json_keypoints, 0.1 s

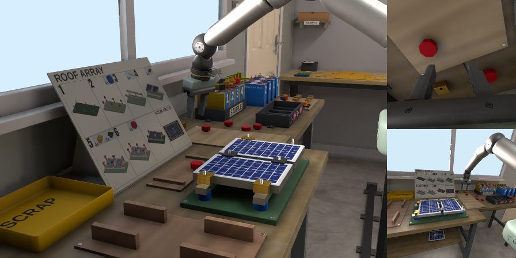R 71 -666 895, -6 -17 -98, 94 -33 0, 46. Base. Camera 1302 -129 1197, -88 -39 -26, -40 92 -1
{"arm": {"points": [78.3, -645.4, 1013.3, 39.6, -654.7, 895.4, 102.2, -676.8, 895.2]}, "base": [0.0, 0.0, 0.000]}

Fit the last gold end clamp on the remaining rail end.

{"arm": {"points": [37.5, -685.0, 1005.6, -0.1, -703.9, 888.4, 65.2, -715.9, 888.2]}, "base": [0.2, 0.0, 0.000]}
